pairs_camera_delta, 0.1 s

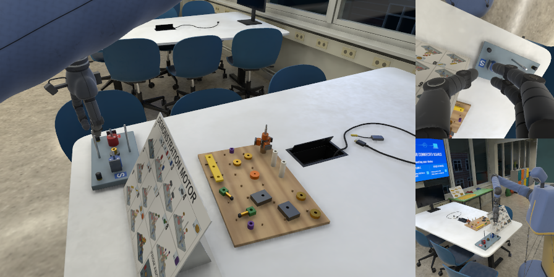R -329 -37 797, -2 79 61, -61 -49 62, 25, tips 0 -24 177, 15 23 178, -15 23 178. Base. Camera 650, -1 -83 -56

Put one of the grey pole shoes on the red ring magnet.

position x=+37 y=-33 z=-29 rotation rx=-0.6 ry=+0.9 rz=+0.5 grip=+3 thumb thumb_x=+0 thumb_y=-4 thumb_z=+0 index index_x=+0 index_y=+4 index_z=+0 middle middle_x=+0 middle_y=+4 middle_z=+0 | base forward=+0 left=+0 turn_left=+0.0
